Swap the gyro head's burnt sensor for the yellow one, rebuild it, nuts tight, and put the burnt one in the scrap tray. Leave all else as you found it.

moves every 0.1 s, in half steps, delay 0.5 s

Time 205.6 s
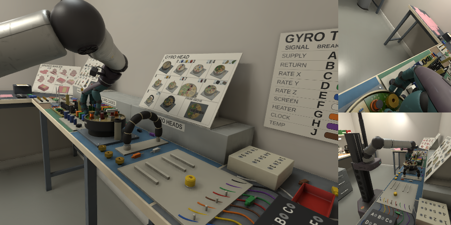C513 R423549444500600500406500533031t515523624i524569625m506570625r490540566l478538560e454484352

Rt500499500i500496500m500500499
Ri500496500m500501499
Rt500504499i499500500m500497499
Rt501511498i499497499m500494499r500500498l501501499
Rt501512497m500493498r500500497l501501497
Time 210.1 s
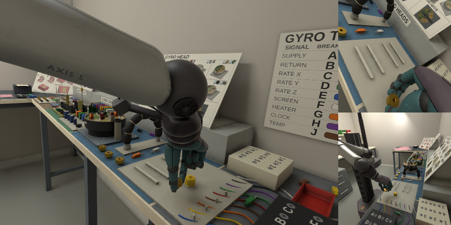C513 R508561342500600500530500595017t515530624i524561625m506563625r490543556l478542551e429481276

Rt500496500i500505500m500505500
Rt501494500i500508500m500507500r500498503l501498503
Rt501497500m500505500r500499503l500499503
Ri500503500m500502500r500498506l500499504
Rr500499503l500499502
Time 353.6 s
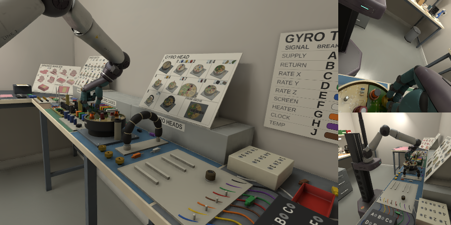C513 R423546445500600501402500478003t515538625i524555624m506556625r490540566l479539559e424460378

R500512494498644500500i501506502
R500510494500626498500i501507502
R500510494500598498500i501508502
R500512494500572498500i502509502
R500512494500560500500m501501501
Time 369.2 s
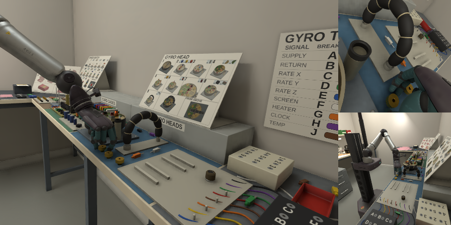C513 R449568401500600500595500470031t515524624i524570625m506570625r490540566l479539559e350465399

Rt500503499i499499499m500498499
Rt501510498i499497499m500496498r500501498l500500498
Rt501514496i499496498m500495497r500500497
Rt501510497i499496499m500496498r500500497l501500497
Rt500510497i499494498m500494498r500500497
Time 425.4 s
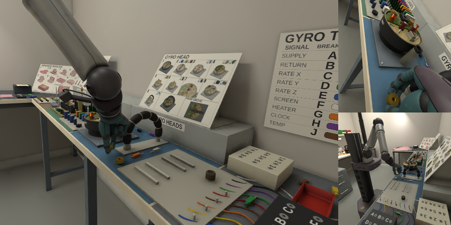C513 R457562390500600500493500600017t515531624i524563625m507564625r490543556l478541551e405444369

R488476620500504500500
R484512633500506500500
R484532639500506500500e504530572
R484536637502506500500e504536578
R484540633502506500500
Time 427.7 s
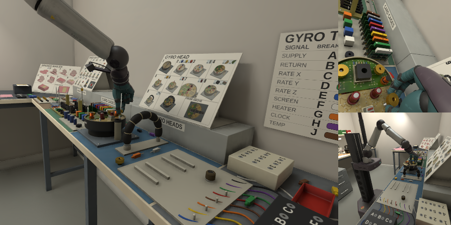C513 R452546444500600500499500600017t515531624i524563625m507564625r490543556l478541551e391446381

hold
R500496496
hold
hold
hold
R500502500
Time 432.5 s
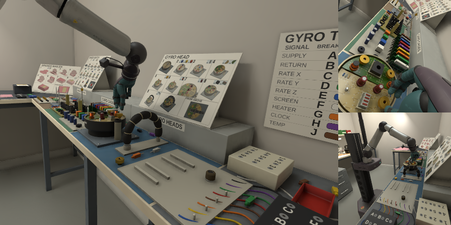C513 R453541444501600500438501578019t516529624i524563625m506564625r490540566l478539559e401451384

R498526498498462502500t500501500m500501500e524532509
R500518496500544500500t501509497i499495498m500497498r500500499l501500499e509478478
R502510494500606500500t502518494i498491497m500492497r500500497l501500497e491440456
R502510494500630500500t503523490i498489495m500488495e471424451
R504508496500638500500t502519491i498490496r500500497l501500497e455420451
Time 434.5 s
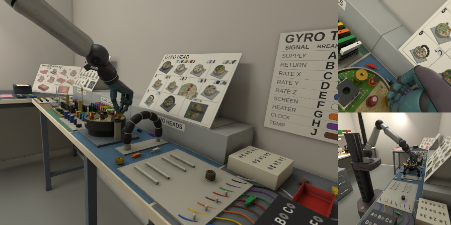C513 R452546443499600500565501576000t514541623i523554624m506556624r490541566l479539559e377445381

R498510496498632500500i501507503e500664574
R500510496498636500500t500493502i501508502l500500502e550628565
R500510496498638500500t500497501i501508503m500502502l500500501e588592555
R502510496498638500500t500499500i501508502e617562547
R502512494500638500500t500501500i501508503
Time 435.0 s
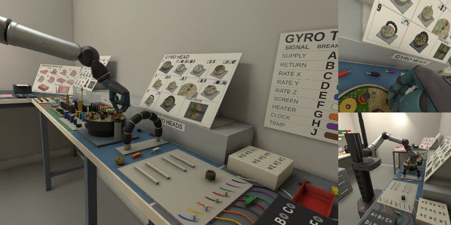C513 R452546444500600500600500506000t515543622i523552624m506554624r491540564l479539557e345474404

R502504494500624502500i501508503e639496518
R500480494500584502500i501509503m501503502e602458499
R500460494i502510503m501504502e560446490
R500460496i501506501
Ri500497499m500500499
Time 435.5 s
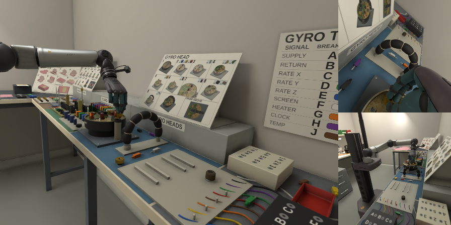C513 R452546445501600500559499419003t515537624i523554625m506555625r490540566l479539560e355500417

Ri499494498m499499499
R502498498
Rm500499500
hold
hold
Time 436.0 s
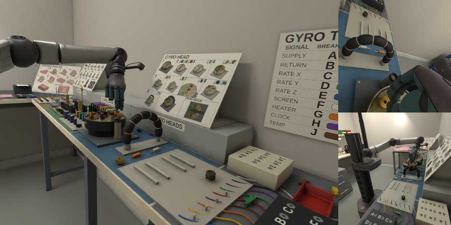C513 R452541444500600499516499401008t515537624i525562627m507558626r490540566l479539560e374495418

hold
R500502496502452500500
R498506494502404502500
R494504492502366500500e355456464
R496500492500354498500e366440450
R500498492500352498500e394416433
R500498492500352498500
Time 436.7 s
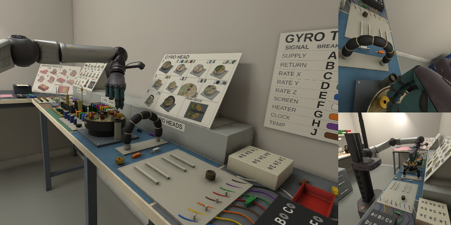C513 R452540445500600500516499401004t515537625i524557625m507556626r490540566l479539560e375494418

R500500492502356496500
R500500492502362496500
R502500494502378496500
R502498494502396496500
R502498496502408498500
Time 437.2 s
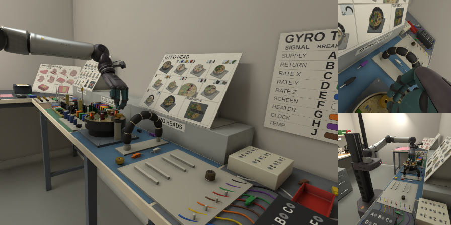C513 R452541444498600501587502450004t515537625i524557625m507556626r490540566l479539560e351483410

R500494498504414498500e635422400
R502492498504416498500
R502492498504418498500
R502492498502416498500
R502492500502404500500e597502463
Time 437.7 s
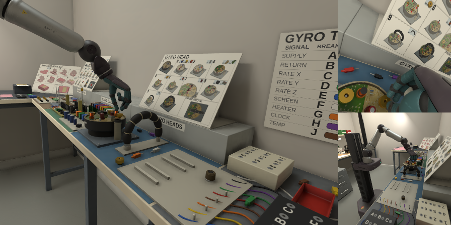C513 R452542443499600499590502544004t515537625i524557625m507556626r490540566l479539560e361451388

R502494500502384500500e600520487
R504496500504368502500
R504496500504356502500
R504496500504354502500
R504498498502352502500e596580555
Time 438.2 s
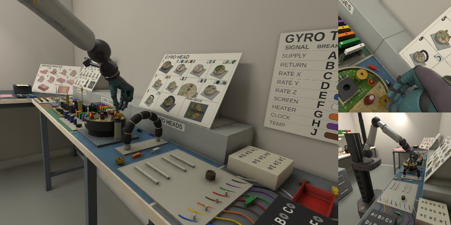C513 R452542443500600499547501588004t515537625i524557625m507556626r490540566l479539560e388439370

R502502498500352502500
R502510498500352502500
R500520500500352502500
R500528500498354500500
R500528498498412500500
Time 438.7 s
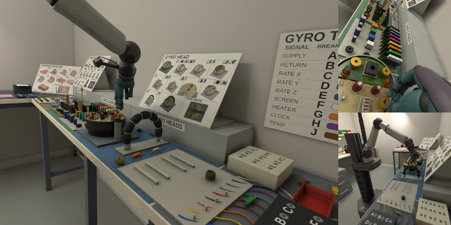C513 R453541444501600500454501589004t515537625i524557625m507556626r490540566l479539560e410447371

R500522498498504502500e502512508
R500512494500582502500e493458466
R502510494500622502500e480430445
R502510494500634500500e466420437
R504510494500636500500e450418439
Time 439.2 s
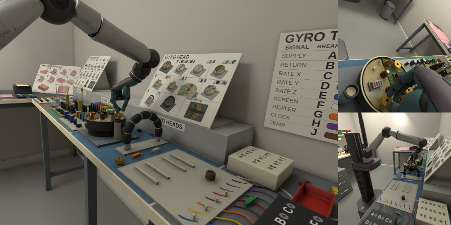C513 R453544444500600501400500499004t515537625i524557625m507556626r490540566l479539560e424467385

R502510494500638500500m500502501e436420444
R502510494500638500500e425426452
R500510494500638500500i501503502e417434460
R500510494500636500500i501504502m500503501e407446475
R500510494498630500500i501505502e404460491
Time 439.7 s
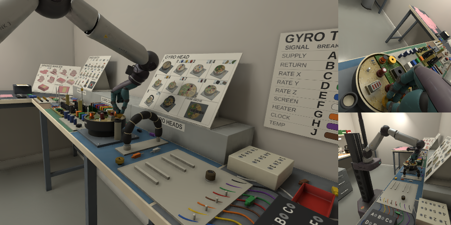C513 R453546444500600501408500540002t515537625i523555625m506555625r490540566l479539560e421460380

R500510494498620500500i501506502m500503501e406474507
R500512494498610500500i501507502e403490527
R500514494500600500500i501507502e393504549
R498514494500590500500i501508502e382524569
R498514494498586500500e367546590
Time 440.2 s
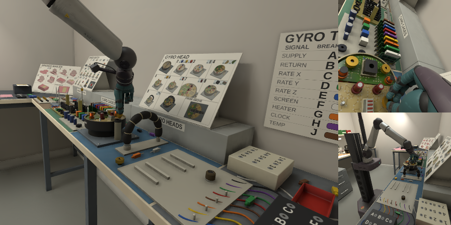C513 R452546444500600501486499599002t515537624i523553625m506555625r490540566l479539560e405444370

R498516496496590502500i501508502m500502502e345582611
R500514496496598500500e330622627
R498514498496606500500i501508503e336662631
R498512498496616500500i501509503
R498512500496624500500
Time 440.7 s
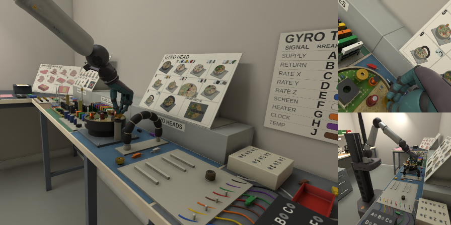C513 R452546443499600501562499578003t515537624i523554625m506556625r490540566l479539560e382441376

R498512500498632500500m500503502
R498512500498634500500i502510503
R500512500498636502500m501503502e572610566
R502512500498636502500e608584557
R502514500498638502500i502509502e633560544
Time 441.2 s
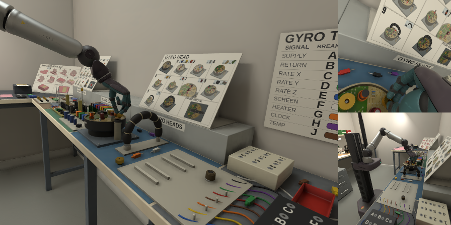C513 R452546444499600501599500516002t515537624i523555625m506556625r490540566l479539560e350466400

R502506498498626502500i502509502e637536528
R504484498500586502500
R504462496500544502500i502509502e562480498
R502460496i501503501
Ri499494499m500498499
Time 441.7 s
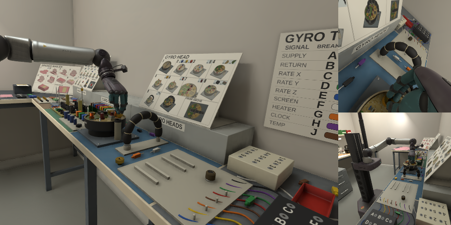C513 R452546444500600501568500426004t515537624i523556626m506557626r490540566l479539560e355494416

Ri498492498
hold
hold
R498502496502450500500
R496504496502400500500
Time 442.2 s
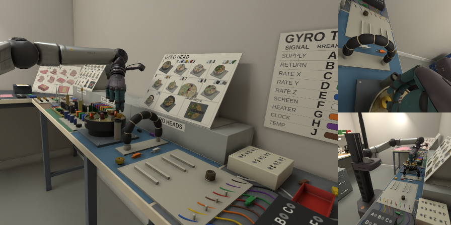C513 R452541444500600500516500401009t515538624i525565628m507559627r490540566l479539560e374495418

R492504494500364500500e353460466
R494500492500354498500e364442450
R498498492500352498500e394418435
R500498492500354496500
R500500492500358496500
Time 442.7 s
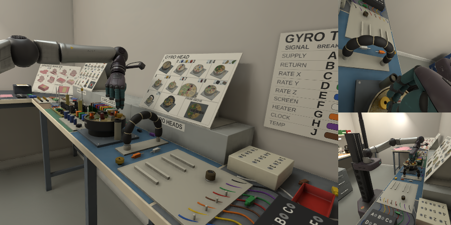C513 R453541444500600501521501402004t515537624i523557626m507557626r490540566l479539560e373494418

R502500492502366496500
R502500494502380498500
R502498496502396498500
R500498498502408498500
R500496498504414498500
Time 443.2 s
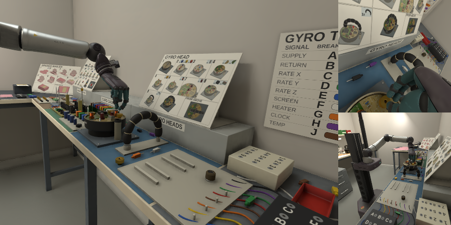C513 R452541444498600501596502470004t515537624i523557626m507557626r490540566l479539560e348479407

R500494496504416498500
R502490498504416498500
R502490498504418498500e602482441
R502492500504406500500e597500463
R502494500504386500500e600516485
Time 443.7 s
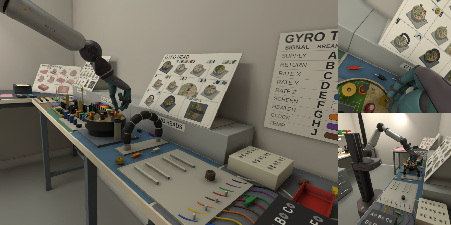C513 R452542443498600499584502554004t515537624i523557626m507557626r490540566l479539560e366447384

R504496500504368500500
R504496500504358500500
R504498500502354502500
R504498500502352502500
R502502498500352502500e588592565
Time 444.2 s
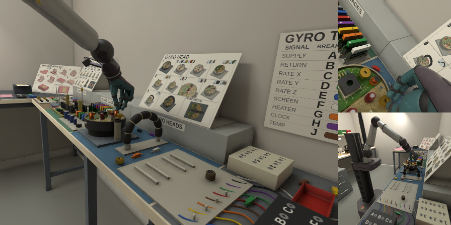C513 R452542443500600499536501593004t515537624i523557626m507557626r490540566l479539560e391439368

R502508498500352502500
R500518498498352502500
R500528500498352502500
R500530500
R498522498500494502500e504518512
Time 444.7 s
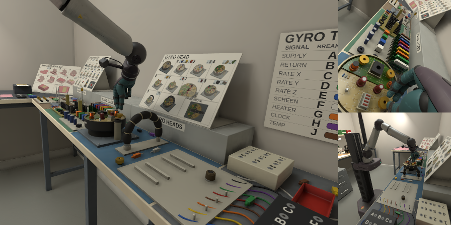C513 R453541444501600500438501578004t515537624i523557626m507557626r490540566l479539560e413450373

R500512494500576500500e493460468
R502510494500620500500m499500500e480430445
R502510494498634500500e468420439
R502510494498638502500i501502501e452416439
R502510494500638502500m500501500e438418444
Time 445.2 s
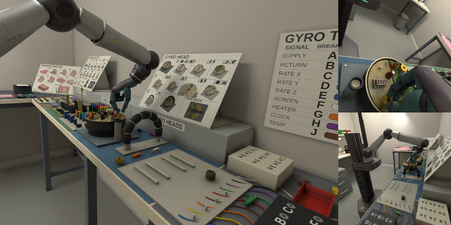C513 R453546445500600501401500485004t515537624i523557626m507557626r490540566l479539560e425470388

R502508494500638500500i501503501e427424450
R500508494500636500500i501504501e417434458
R500508494498636500500i501505502m500502501e409444469
R498508492500630500500e409456483
R498510494500620500500i501506502m501502501
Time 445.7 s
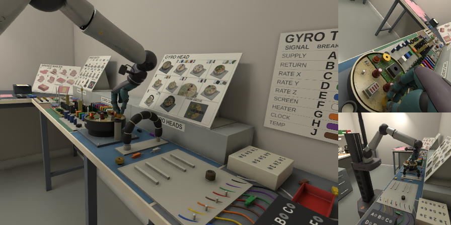C513 R453546444500600500417500556002t515537624i523554625m506555625r490540566l479539560e419457378

R498510494498610500500i501507502
R498512494498598500500m501501501
R498512496498590500500i500507502
R498512496498586500500e378534578
R498514496498586500500i501507502e361560596
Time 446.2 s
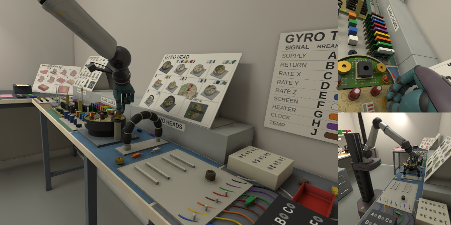C513 R452546444499600500503500600002t515538624i524553625m506556625r490540566l479539560e401443369

R498514496496592500500i501507502m500501502e345594611
R498512498496598500500m500502502e343628621
R496512498496610500500i501508503e358662622
R496512498498622500500e395680615
R496510500498632500500m500503502
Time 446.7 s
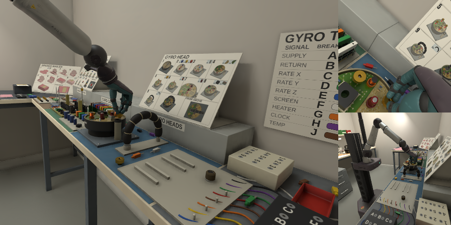C513 R452546443499600501570500572003t515538624i523555625m507556625r490540566l479539560e379442377

R498512500498636500500i502509502
R500512500498638502500
R500512500498636502500
R500512500498636502500i502507502m499502501e622572552
R502510500498634502500e635556536
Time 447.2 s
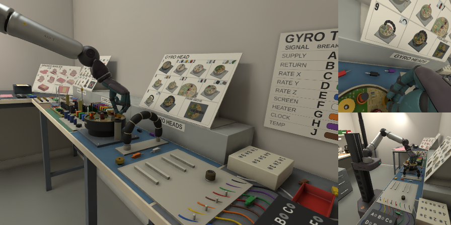C513 R452546444499600501600501505003t515538624i523555625m507556625r490540566l479539560e349468401

R502490498498600502500
R502464496500556504500m500501501
R500458496
R500466496i499496499m501498499
Ri499494498
